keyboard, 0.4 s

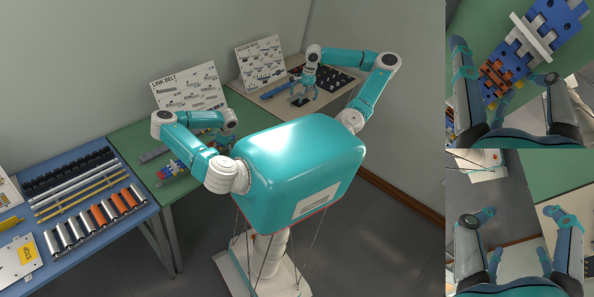R 418 702 1109, 2 100 0, 44 -1 90, 96, tips 0 -55 123, 55 0 123, 0 54 123, -55 0 123. L 9 889 918, -15 97 17, 75 0 66, 31, tips 0 23 123, 93 0 111, 0 -21 123, -96 0 109. Base. Camera 951, 2 70 72, 100 -2 0

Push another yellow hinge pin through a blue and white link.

L> a8 r34 w9 x3 thumb 0 -1 0 middle 0 2 0
